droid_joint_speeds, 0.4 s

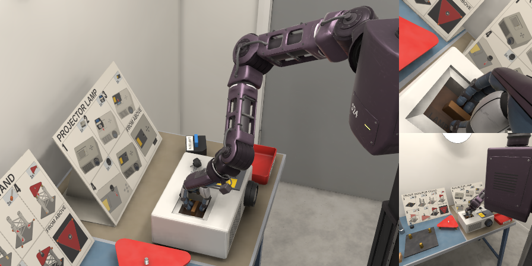R joints 50 50 -105 105 7 -70 119, 405 -226 900, 0 0 -100, 89 -47 0, 19, tips 12 23 105, 20 55 105, 5 53 105, -8 34 55, -18 32 50. Torso joints 873. Base. Camera 641 911 1926, -17 -81 -57, -98 19 2

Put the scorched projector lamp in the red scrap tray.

[0.00, 0.00, 0.00, 0.01, 0.00, 0.00, 0.00, 0.89, 0.000, 0.015, 0.001, 0.001, -0.014, 0.000, 0.000, -0.015, 0.001, 0.000, 0.000, 0.000, 0.000, 0.000, 0.000, 0.000, 0.000, 0.000, 0.000]
